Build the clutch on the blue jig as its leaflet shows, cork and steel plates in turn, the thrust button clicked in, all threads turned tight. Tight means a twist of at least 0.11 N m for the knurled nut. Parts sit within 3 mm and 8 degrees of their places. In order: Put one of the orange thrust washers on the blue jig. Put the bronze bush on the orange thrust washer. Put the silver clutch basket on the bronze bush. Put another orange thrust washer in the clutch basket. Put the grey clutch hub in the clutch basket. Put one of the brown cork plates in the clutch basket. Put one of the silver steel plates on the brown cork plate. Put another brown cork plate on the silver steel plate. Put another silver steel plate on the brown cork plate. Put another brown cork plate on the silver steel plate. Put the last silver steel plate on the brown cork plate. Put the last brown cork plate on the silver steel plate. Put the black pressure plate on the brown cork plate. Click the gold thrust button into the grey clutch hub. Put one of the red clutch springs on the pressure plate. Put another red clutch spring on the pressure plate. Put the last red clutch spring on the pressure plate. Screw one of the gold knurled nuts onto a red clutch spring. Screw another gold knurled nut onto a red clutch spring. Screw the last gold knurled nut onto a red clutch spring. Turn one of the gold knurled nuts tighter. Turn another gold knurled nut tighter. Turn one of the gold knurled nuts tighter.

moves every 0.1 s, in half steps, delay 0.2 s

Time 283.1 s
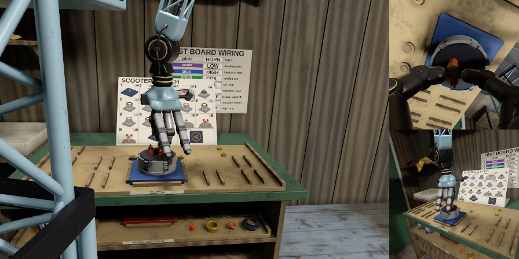C515 R477570463499600503552503415020t500477658i530624657m500520660r470623658e506390441

R498500501500418500500
R498498501500420500500
R501500502501406502500
R501500502501390502500
R502500499498380501500
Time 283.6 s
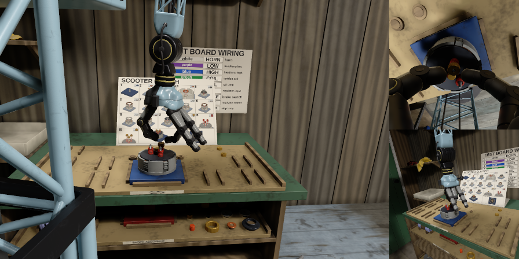C515 R477570464495600501597505475020t500477658i530625657m500520660r470623659e483385451

R501500502498380501500
R496500501498380501500
R498502501498380501500
R500502500498380501500
R496500501497380499500
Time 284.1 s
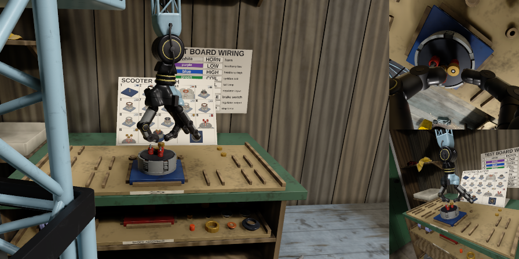C515 R477570465495600495570507571020t500477658i530625657m500520660r470623659e470386456

R496500501497380499500
R496500501497380499500
R497500499497380499500
R497500499497380497500
R497500499499380496500
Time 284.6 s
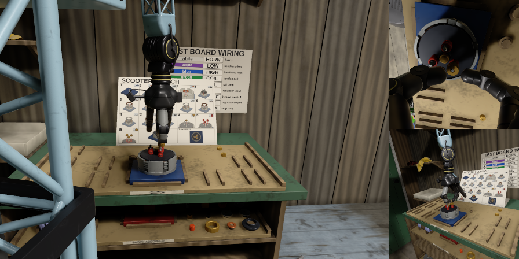C515 R477570465502600492470509595020t500477658i530625657m500520660r470623659e463386458

R497502497499382496500
R499506496499400498500
R499508496501422497500
R499508498501450497500
R499508498499472498500
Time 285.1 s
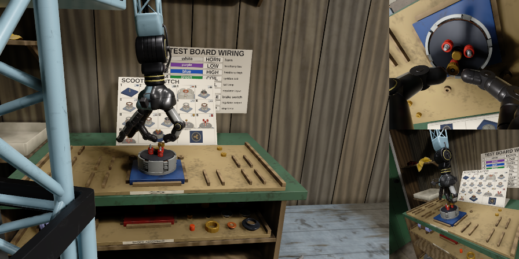C515 R477571464510599497403511523020t500477658i530625657m500520660r470623659e456387460

hold
R502502499500498500500
hold
hold
Rt500502500m500498500r500502498
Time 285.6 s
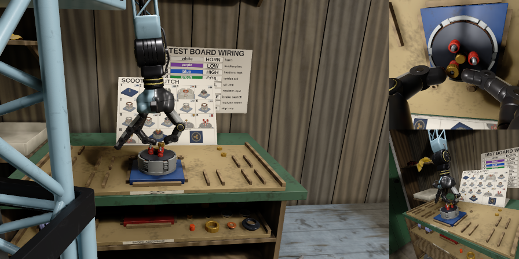C515 R477572464511599500401511497020t500477658i530625657m500520660r470623659e453388461

Rt500505500m500495500
hold
Rt500504500m500495500
R498500501t500499500m500495500
Rt500502499i500499501m500496498
R498500501500502500500t500502498i500496504m500496497r500501499
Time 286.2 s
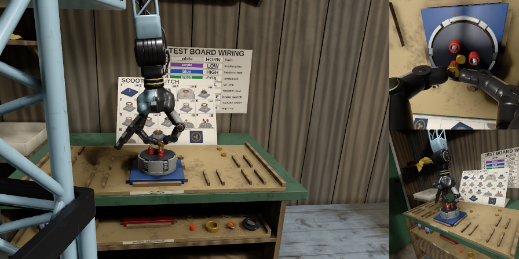C515 R477572464511599500401511498013t500480658i530625657m500516660r470622660e453388461

R500500500500516500500t500505498i500495504m500496498r500499500
R500500500500536500500m500496498r500499501
R501500502500562500500i500497502
R501500502500580500500i500496503m500495498
R503500501500594500500t500505498i500496503r500500499
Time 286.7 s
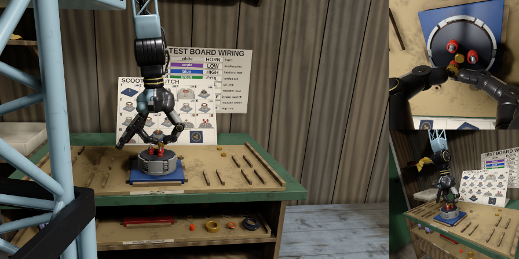C515 R477572464511599499401512509012t500479658i530620661m500515660r470618663e453388461

R503500501500602500500t500506497i500495504m500494497r500499501
R503500501500604500500i500496503m500493497
R503500501500604500500t500507496i500496503m500491496r500495504e518504498
R503500501501604502500i500497502r500498502
R502500499501604502500e522502497
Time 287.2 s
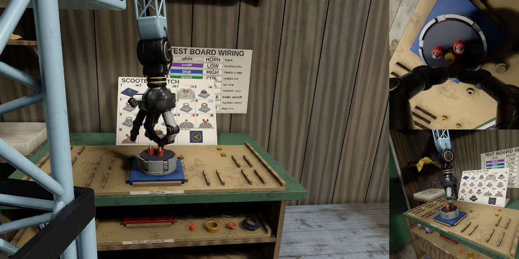C515 R477572465508599491440512579012t500480658i530615665m500515660r470620662e457388460

R502500499500604500500t500508496i500497502m500489495r500499501
R502500499500604500500
R502500499500604500500t500509495i500497502m500488494
R504502499501604502500i500497502m500487494
R501500497501604502500t500510494i500497502m500486493r500499501
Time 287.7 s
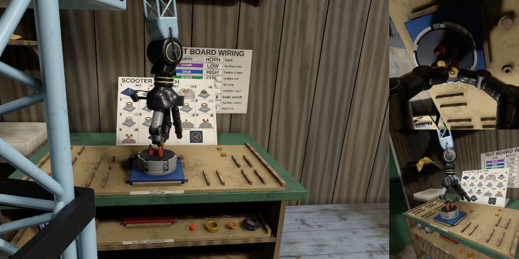C515 R477572465497599488528512595012t500480658i530611667m500515660r470616664e462389460

R501500497500604500500i500497502
R499500498500604500500t500511494i500497502m500485492r500498501
R499500498500600500500i500497502m500484491
R499500498502580499500t500512493i500496502m500483491r500498501
R500500500500558500500m500482490r500495503
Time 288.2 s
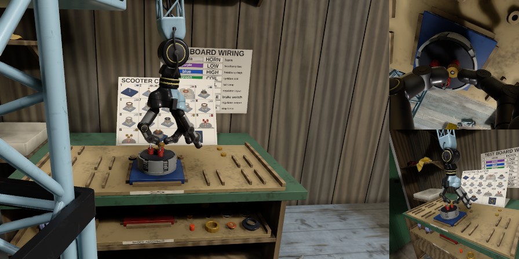C515 R478572464489599495593512534011t500480659i530607670m500515660r470614666e471388457

R500500500501546502500i500497502r500493504
R498500501501544502500t500513492i500498501m500481489r500493504
R500500500500544500500i500497501m500480489r500493504
R500500500500540500500t500514491i500497501m500479488r500493504e603514454
R500500500500538500500i500497501m500479487r500494503e611518447
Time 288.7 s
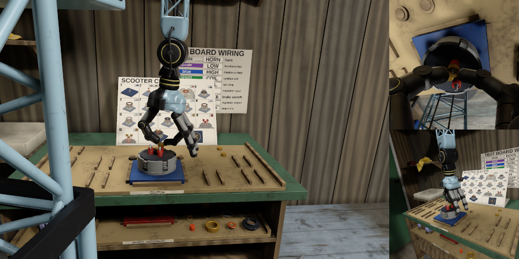C515 R478572464489599502597511479011t500480659i530603673m500515660r470607670e486387451

R500500500503538501500i500498501m500478487r500495503e597520449
R500500500503538501500t500515490i500497502m500477486r500496502
R499500503500538500500e549516471
R501500502501534502500i500497502r500497501e536512480
R501500502501526502500e534512481
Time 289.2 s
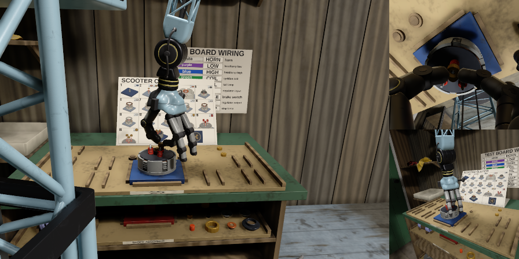C515 R477572464491599506584511447011t500481659i530598674m500515660r470599675e508391440

R501500502500522500500
R501500502500522500500
R501500502500522500500i500499500r500499501
R501500502500520500500
R501500502500516500500
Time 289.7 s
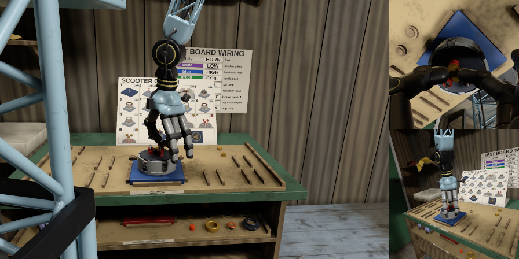C515 R477572463492599508569511429011t500481659i530596676m500515660r470596676e517394435

R501500502502510499500
R501500502503506501500
R501500502501506502500
R501500502500506500500
R501500502500504500500
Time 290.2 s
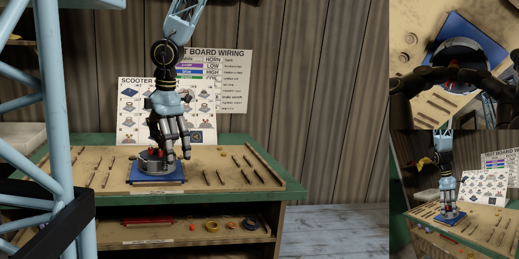C515 R477572463493599509560512421011t500481659i530595676m500515660r470595677e522397431

R501500502500502500500
R501500502500502500500
R500500500500500500500
hold
hold
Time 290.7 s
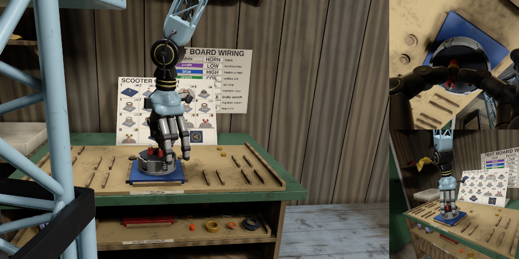C515 R477572463493599509558511419011t500481659i530595676m500515660r470595677e522397431

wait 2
Rt500513491m500480488
R500498500t500506497m500491496
R500496500t500499500m500499500
R501494502m500501500
R506486506500498500500t500499500
R512480511500496500500t500498500m500502500
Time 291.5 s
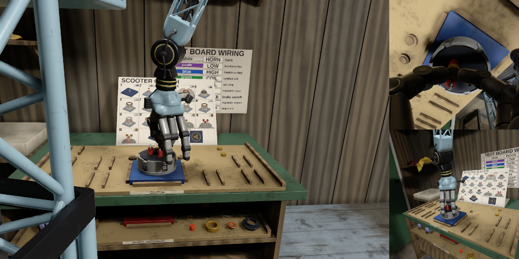C515 R477572463493599509558512419011t500480659i530595676m500515661r470595677e522397431

R516484511500490500500t500497500i500502499m500503500r500502499
R516492511500484500500t500495500i500515492m500506500r500516491
R516500511497480499500t500492499i500517491m500509499r500520488
R517500513497480499500t500494499i500516490r500520487e438478537
R516500516499482498500i500515489r500515489e445482533
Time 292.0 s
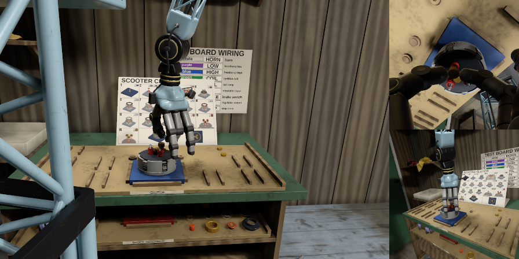C515 R480568465492599509563512423018t500478659i530598675m500519661r470598675e516391433

R519498513499482498500t500499500i500513490r500511492e471490516
R520498515499480498500i500509493r500507494e495500504
R522502516499474498500i500505496r500504497e539516479
R526504521499468498500i500503498e571530460
R533506523497466499500r500504497e583538452
